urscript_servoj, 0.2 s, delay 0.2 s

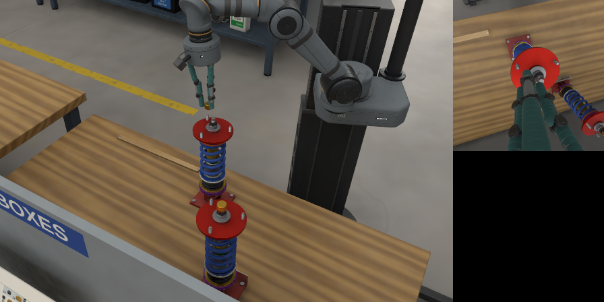R joints 22 58 36 52 -37 121 52, 295 -449 390, 6 10 -99, -11 99 9, 23. Torso joints 766. Base. Camera 1411 -310 1159, -76 -5 -65, -9 100 2
servoj([0.3865, 1.0149, 0.6204, 0.9011, -0.6505, 2.1157, 0.9124])
rq_move(210)
set_torso([0.766])
set_base([0.000, 0.000, 0.0000])

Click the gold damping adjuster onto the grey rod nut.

servoj([0.3692, 1.0046, 0.6005, 0.9158, -0.6605, 2.1366, 0.9222])
rq_move(230)
